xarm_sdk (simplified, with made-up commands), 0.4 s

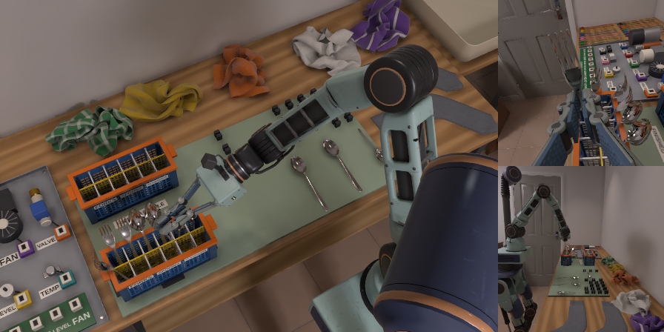R 382 362 1095, -5 92 -40, 99 10 10, 7. Base. Camera -107 456 2134, 44 -27 -86, -49 -87 2
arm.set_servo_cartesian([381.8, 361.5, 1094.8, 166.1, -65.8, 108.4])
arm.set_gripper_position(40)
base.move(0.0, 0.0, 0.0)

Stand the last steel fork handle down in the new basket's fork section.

arm.set_servo_cartesian([378.4, 430.7, 1083.0, 175.9, -71.8, 93.5])
arm.set_gripper_position(3)
base.move(-0.1, -0.1, 0.0)
